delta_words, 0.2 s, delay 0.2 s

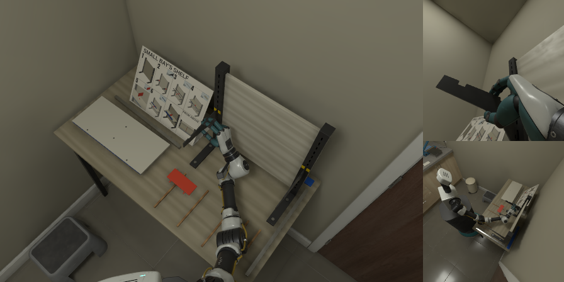R -11 1168 772, -77 -1 64, 15 -97 17, 41, tips 15 19 124, 24 72 125, 7 76 125, -11 43 56, -22 42 51. Base. Camera 1410, 1 86 52, 100 -2 0

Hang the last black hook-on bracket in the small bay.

R right 6 up 1 away 7 close 14t503532491i498484496m499486496r500500500l500500500 B500500500
